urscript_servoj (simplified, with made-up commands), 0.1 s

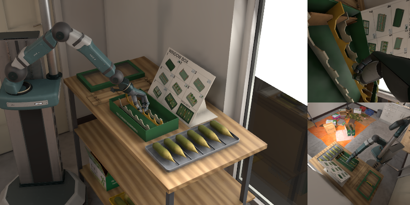R joints -83 44 97 -3 -50, 156 643 910, 49 19 -85, -51 86 -10, 0, tips 16 40 124, 21 54 124, 4 53 124. Torso joints 655. Base. Camera 2104 491 2199, -84 9 -54, 11 99 0
servoj([-1.4477, 0.7672, 1.6864, -0.0534, -0.8688])
rq_move(255)
set_thumb([0.016, 0.040, 0.124])
set_index([0.021, 0.054, 0.124])
set_middle([0.004, 0.053, 0.124])
set_torso([0.655])
set_base([0.000, 0.000, 0.0000])

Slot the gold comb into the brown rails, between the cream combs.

servoj([-1.4478, 0.7918, 1.6857, -0.0785, -0.8690])
set_thumb([0.016, 0.053, 0.119])
set_index([0.020, 0.047, 0.122])
set_middle([0.005, 0.047, 0.120])
set_base([0.000, 0.000, 0.0001])
